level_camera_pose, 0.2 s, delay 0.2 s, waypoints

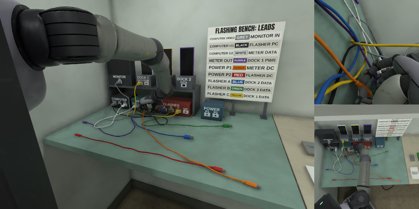R -91 351 902, -19 92 34, -94 -27 20, 0, tips 14 29 91, 18 45 92, 6 38 52, -8 37 46. Base. Camera 362, -2 33 95, 100 5 0
R477588475481592534406473520000t500500500i500500500m500500500r500500500 B500500500

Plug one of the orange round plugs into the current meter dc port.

R477587475486592537409473533000t503509496i499492495m500500501r500499501
